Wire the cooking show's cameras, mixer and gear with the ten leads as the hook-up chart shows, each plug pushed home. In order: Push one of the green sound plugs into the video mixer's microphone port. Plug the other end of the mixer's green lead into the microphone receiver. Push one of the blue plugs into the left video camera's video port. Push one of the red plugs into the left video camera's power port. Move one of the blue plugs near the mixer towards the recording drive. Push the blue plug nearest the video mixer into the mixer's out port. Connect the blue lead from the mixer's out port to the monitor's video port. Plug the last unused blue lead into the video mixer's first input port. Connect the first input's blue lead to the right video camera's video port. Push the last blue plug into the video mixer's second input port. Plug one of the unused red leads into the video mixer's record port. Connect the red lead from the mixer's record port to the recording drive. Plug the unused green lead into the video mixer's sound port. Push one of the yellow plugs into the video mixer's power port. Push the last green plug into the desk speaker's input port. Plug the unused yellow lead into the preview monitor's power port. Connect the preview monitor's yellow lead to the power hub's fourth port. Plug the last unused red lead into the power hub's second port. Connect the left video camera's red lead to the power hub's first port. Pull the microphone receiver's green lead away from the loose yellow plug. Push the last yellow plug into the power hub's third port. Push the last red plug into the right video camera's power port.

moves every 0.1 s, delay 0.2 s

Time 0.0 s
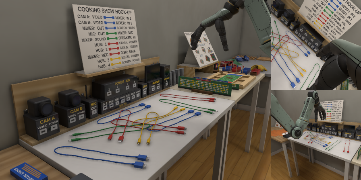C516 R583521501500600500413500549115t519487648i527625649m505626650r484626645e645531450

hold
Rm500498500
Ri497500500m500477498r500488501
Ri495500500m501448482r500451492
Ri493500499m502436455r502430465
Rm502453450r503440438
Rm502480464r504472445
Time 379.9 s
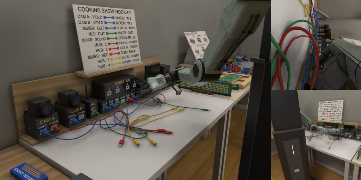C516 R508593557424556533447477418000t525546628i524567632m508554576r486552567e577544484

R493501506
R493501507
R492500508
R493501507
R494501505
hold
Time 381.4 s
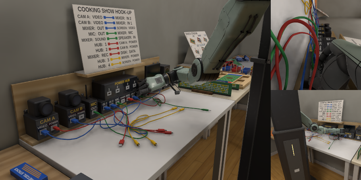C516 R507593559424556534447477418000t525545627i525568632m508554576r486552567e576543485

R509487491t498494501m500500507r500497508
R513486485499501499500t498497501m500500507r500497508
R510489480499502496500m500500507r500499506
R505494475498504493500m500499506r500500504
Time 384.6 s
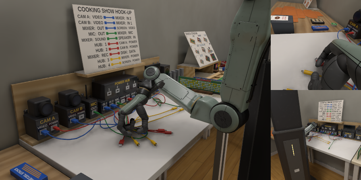C516 R501599443515589458405501469007t523538628i524575631m508552589r486548580e579570423

R502511494499498500500
R501512496
R501510498500499500500
R501506499
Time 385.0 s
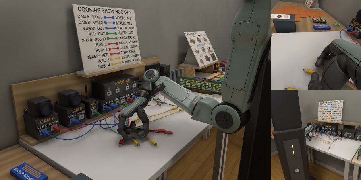C516 R502602442516589457406501467008t523537629i524576631m508552589r486548580e580570422

R500503500
hold
hold
hold
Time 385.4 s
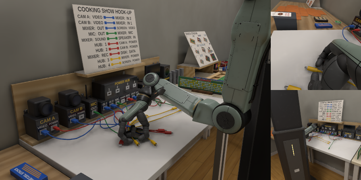C516 R502605441517589457406501466009t523537629i524576631m508552589r486548580e580570421

Rt500501500i500498500
Rt500505500i501495500
Ri501495500
Rt500503500i501495500
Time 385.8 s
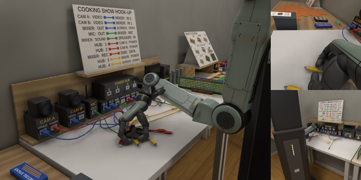C516 R502605441517589458406501466008t523537629i524575631m508552589r486548580e580570421

Rt499502500i500495500
Ri500495500
Rt500503500i501495500
Rt500499500i500499500
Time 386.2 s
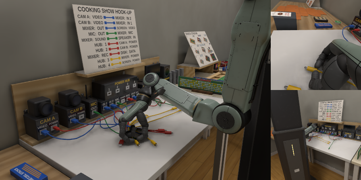C516 R502605441517589458406501466000t522542629i524569631m508552589r486548580e580570421

Rt501504498i501495497m500500499r500500499
Rm500500497r500500497
hold
Rt501505498i501495497m500500497r500501497
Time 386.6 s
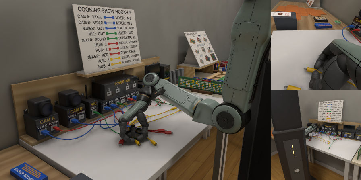C516 R502605441517589458406501466000t522542629i525567631m508552589r486548579e580570421

Rt501506498i501494497m500500497r500501497
Rm500500497r500501497
R500499500t500507497i501493496m500500497r500500497
R500496500t500508497i501492496m500500497r500500497
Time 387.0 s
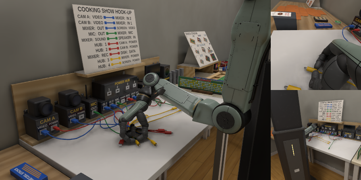C516 R502605441517589458406501466000t523542629i525567631m508552585r486549575e580570421

R500492500
R500488500t501509496i502491495m500501497r500501498
R500487500
R500491500
